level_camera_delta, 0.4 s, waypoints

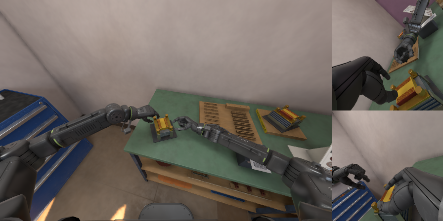R 49 479 354, -96 20 -18, -21 -14 97, 17, tips 12 19 104, 13 60 105, 6 37 62, -8 34 55, -18 33 50. L -62 451 372, 35 90 27, -85 42 -32, 16, tips 13 -19 104, 13 -60 106, 5 -36 62, -8 -34 55, -18 -32 50. Base. Head 0 46. Camera 1463, 0 72 69, 100 0 0

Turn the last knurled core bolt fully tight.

R486517516486479489500t501500500i500500500m500500500r500500500l500500500 L493505520470460475501t500500501i499500500m500500500l500500500 B500500500 E501500
